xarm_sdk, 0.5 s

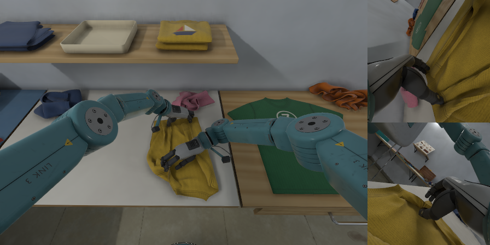R 401 41 38, -21 53 -82, -31 76 57, 36, tips 15 22 125, 21 73 125, 4 72 125. L 629 19 18, 29 4 -96, -24 97 -4, 84, tips 15 3 125, 21 -97 126, 4 -96 126. Base. Head 0 50. Camera 129 0 606, 65 0 -76, 0 -100 0
right.set_servo_cartesian([400.7, 40.7, 38.4, 145.0, 0.0, -158.0])
right.set_gripper_position(317)
right.move_thumb(15.1, 21.6, 124.6)
right.move_index(21.2, 72.5, 125.1)
right.move_middle(3.9, 72.3, 125.3)
left.set_servo_cartesian([629.5, 19.2, 18.1, -177.8, 16.8, -165.4])
left.set_gripper_position(741)
left.move_thumb(14.7, 2.5, 124.9)
left.move_index(21.2, -96.6, 125.9)
left.move_middle(3.7, -95.8, 125.5)
base.move(0.0, 0.0, 0.0)
head.move(0.0, 49.7)

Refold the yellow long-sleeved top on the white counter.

right.set_servo_cartesian([398.9, 46.8, 33.5, 145.0, 0.0, -158.0])
right.set_gripper_position(180)
right.move_thumb(15.2, 30.7, 124.6)
right.move_index(21.2, 65.6, 125.1)
right.move_middle(4.0, 63.7, 125.3)
left.set_servo_cartesian([629.4, 19.6, 16.2, -177.9, 16.8, -165.4])
left.set_gripper_position(737)
left.move_thumb(14.8, 1.3, 125.2)
left.move_index(21.3, -96.2, 126.0)
left.move_middle(3.7, -96.0, 125.5)
base.move(0.1, 0.1, 0.0)
head.move(-0.1, 49.5)
